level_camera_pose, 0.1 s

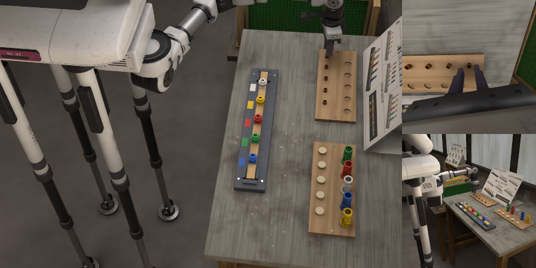R 322 1421 1467, 0 100 0, -4 0 100, 24. Base. Camera 2352, -6 78 62, 100 7 0
R581855617500600500496500600024 B500500500

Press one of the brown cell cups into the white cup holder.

R581856617
